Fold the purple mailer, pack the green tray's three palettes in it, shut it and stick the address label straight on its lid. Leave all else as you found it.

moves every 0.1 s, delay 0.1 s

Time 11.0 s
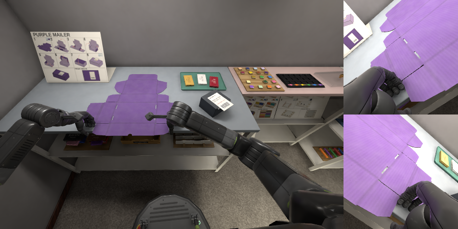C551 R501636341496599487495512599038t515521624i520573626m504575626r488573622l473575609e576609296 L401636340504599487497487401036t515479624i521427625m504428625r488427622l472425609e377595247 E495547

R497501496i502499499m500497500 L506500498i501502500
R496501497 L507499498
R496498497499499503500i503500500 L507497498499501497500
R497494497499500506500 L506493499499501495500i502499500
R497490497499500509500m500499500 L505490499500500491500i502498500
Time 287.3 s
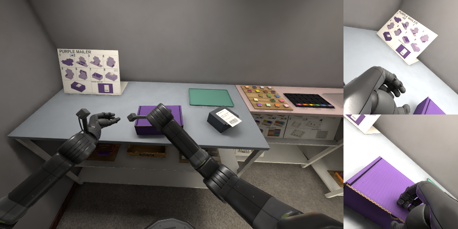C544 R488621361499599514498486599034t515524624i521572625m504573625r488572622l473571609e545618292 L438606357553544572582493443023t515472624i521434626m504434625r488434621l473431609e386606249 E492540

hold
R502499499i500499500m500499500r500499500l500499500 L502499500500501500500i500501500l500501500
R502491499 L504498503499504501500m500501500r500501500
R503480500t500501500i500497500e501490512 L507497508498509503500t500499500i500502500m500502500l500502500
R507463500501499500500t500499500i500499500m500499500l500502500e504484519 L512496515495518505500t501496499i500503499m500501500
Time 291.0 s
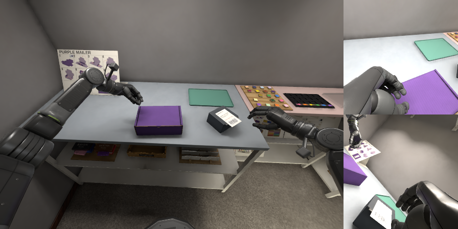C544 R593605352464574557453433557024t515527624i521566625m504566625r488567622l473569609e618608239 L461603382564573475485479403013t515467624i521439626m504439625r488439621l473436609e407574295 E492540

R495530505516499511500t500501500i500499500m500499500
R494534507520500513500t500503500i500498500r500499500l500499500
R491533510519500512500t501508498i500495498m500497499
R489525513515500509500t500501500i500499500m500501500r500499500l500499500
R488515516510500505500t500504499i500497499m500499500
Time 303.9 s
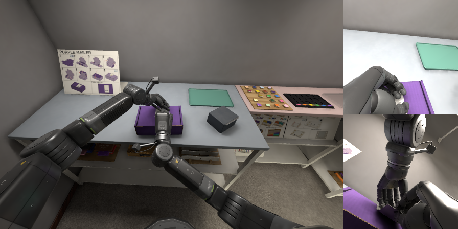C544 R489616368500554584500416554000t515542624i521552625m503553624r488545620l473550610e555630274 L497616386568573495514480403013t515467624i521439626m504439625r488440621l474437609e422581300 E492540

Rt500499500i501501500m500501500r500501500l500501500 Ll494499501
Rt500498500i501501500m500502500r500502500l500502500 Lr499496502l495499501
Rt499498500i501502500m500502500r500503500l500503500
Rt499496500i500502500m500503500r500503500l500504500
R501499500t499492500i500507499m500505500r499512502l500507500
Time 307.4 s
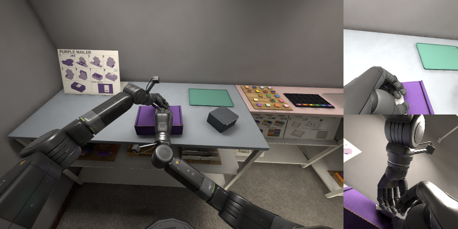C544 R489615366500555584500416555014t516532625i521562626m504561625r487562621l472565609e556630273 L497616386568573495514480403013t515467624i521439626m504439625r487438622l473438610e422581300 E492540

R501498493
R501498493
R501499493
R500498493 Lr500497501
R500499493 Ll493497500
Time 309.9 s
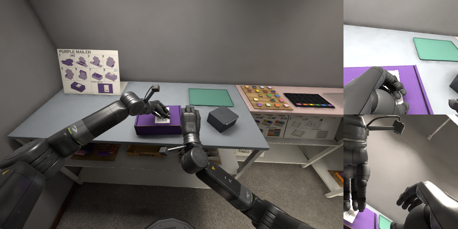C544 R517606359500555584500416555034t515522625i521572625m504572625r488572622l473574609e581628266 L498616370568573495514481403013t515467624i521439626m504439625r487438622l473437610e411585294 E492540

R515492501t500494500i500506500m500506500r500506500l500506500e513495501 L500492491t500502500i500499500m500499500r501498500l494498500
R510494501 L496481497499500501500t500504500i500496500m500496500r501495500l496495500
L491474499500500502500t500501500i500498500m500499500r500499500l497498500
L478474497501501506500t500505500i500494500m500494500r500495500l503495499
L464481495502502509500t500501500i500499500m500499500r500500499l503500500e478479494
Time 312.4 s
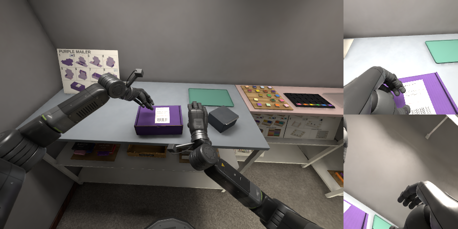C544 R524603359500555584500416555049t515515624i521579626m504579625r488580622l473582609e587626266 L481605379561579494513482403023t515473624i521436625m504433625r488435622l473433610e410576296 E492540

L537516518499498492500t500496500m500505500r500503500e534508512
L533518510t500496499i500503499m500501500
L522518503501499499500t501488497i500507498m500502499
L509516500t500499500i500501500m500501500
L501513500t500494498i500503499m500503499
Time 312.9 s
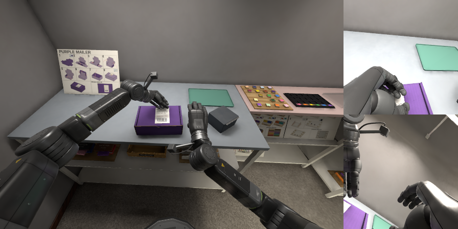C544 R523603359500555584500416555049t515515624i521579626m504579625r488580622l473582609e586626266 L496614386568573493513479403009t516464623i521443624m504438625r488439622l473437610e421580299 E492540

L499510501t499504502i500496501m500501501
L500506502l499499500
L500505503
L500504505r499497501l497497500
L499504506l497495501
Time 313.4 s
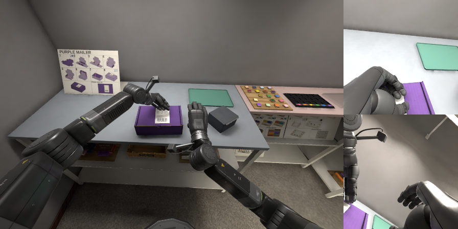C544 R523603360500555584500416555049t515515624i521579626m504579625r488580622l473582609e587626267 L496616387568573494513480403013t515467625i521440625m504439626r488442620l475440608e423581301 E492540

L499503507r499494502l496494501
L499503506l496494501
L499503504r499493503l495494501
Lr499493503l495494501
Lr499492503
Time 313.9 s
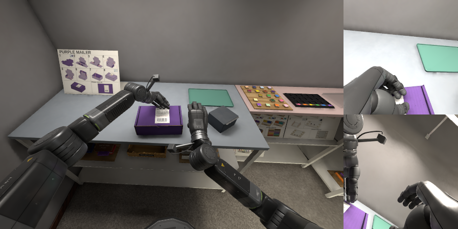C544 R523603360500555584500416555049t515515624i521579626m504579625r488580622l473582609e587626267 L496616390568573494514479403013t515467625i521440625m504439626r488442620l474439608e426580301 E492540

L498504500r499492503
Lr499491503l495495502
L498500500t500504500i500496500m500496500r499487502l494490501
L498492500r499485502l493489501
L495483498i500496500m500496500r500486502l494489501
L490475494500501501500t500505500i500495500m500495500r500490500l495490500
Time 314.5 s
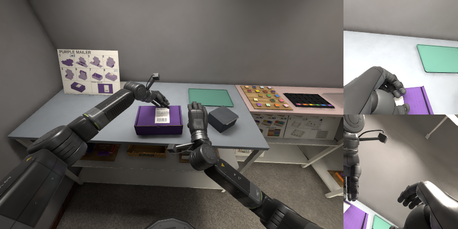C544 R523603360500555584500416555049t515515624i521579626m504579625r488580622l473582609e587626266 L496613390568573494514479403020t515471625i521436625m504436626r487427623l468428609e425579301 E492540

L478473487501501504500r501502499l502499500
L465479478502502508500t500507500i500493500m500493500r500501499l503499500e461488489
L454485472502502510500t500503500i500497500m500497500r500505499l505503500e453489483
L451488469502502510500t500507500i500493500m500493500r500497499l503497500e453489480
L451488469502502510500t500503500i500497500m500497500r500499500l502499500
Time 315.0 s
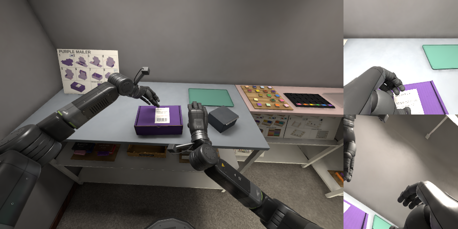C544 R523603359500555584500416555049t515515624i521579626m504579625r488580622l473582609e587626266 L481605381560580495514483402032t515477625i521429625m504429626r487428622l471426609e411574297 E492540

L452488470502502511500t500508500i500492500m500493500r500493500l500493500
L452488470501502511500t500503500i500498500m500498500r500498500l500498500
L451488470501502511500t500507500i500493500m500493500r500493500l500493500
L455489472501502510500t500502500i500498500m500498500r500498500l500498500
L462490476502502509500t501507500i500493500m500493500r500493500l500495500
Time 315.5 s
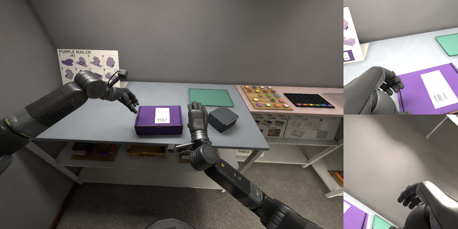C544 R524603360500555584500416555049t515515624i521579626m504579625r488580622l473582609e587626266 L455600366543590497514490402050t514485625i521421625m504420626r487420622l473418610e388569283 E492540

L475493483501502506500r500495500l500495500
hold
hold
L501499500
hold
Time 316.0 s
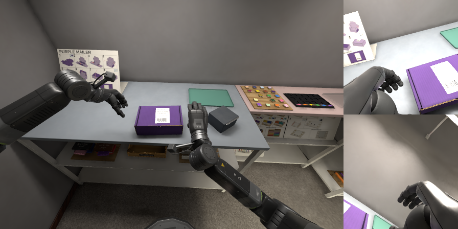C544 R524603360500555584500416555049t515515624i521579626m504579625r488580622l473582609e587626266 L448598362538592497513491401059t515490625i521416625m504416626r487415622l472413610e384568278 E492540

hold
hold
hold
hold
hold
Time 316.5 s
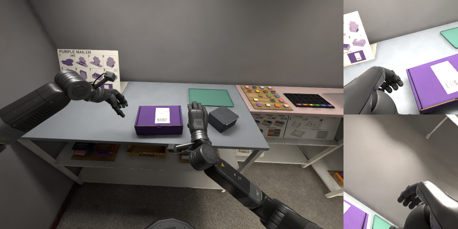C544 R524603360500555584500416555049t515515624i521579626m504579625r488580622l473582609e587626266 L448598362538592497513491401059t515490625i521416625m504416626r487415622l473413610e384567278 E492540

hold
hold
hold
hold
hold
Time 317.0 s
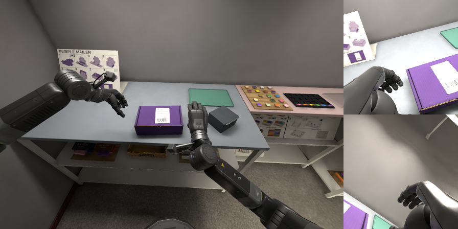C544 R524603360500555584500416555049t515515624i521579626m504579625r488580622l473582609e587626266 L448598362538592497513491401059t515490625i521416625m504416626r487415622l473413610e384567278 E492540

done
